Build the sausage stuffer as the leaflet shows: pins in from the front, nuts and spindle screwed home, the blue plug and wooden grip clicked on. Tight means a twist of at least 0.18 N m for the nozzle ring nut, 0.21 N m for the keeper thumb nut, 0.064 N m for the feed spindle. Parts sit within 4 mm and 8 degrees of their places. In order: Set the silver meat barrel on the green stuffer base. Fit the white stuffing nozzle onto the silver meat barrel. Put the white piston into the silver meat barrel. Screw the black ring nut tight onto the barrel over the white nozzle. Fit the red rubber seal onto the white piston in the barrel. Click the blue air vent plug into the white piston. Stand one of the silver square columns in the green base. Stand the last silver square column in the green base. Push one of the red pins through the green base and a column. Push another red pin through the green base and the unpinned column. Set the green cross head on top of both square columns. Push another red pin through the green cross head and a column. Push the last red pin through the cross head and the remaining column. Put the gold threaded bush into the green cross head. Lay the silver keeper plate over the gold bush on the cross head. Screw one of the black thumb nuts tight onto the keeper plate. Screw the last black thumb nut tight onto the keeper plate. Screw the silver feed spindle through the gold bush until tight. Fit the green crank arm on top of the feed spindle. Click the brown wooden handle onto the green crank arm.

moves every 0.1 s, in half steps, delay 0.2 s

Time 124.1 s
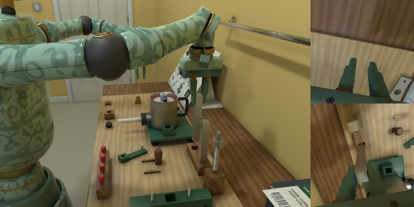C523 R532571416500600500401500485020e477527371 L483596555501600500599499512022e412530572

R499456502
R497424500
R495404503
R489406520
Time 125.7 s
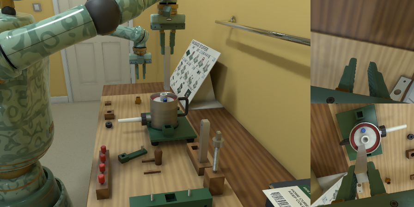C523 R510545467500600500401500485020e468509410 L483596555501600500599499513022e412530572

R481554536
R492566517
R497566503
R498558499
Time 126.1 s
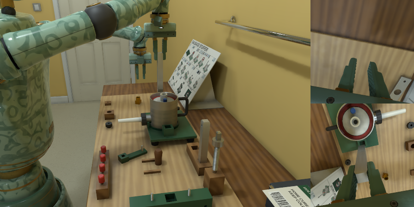C523 R505557478500600500401500485020e465516420 L483596555501600500599499512022e412530572

R500544497
R498530499
R498518499
hold
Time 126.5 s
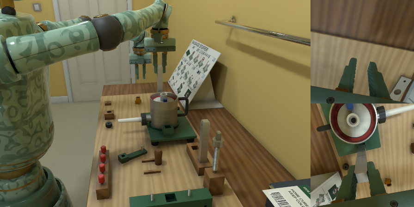C523 R505567478500600500401500485020e468522417 L483596555501600500599499512022e412530572

hold
hold
hold
R498502499500498500504
R498506499
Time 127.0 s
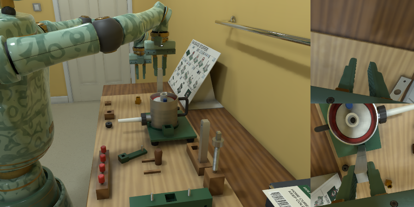C523 R505568478500600500401500485020e468522417 L483596555501600500599499513022e412530572

R498508499
R498508499
R498512499
R498516499
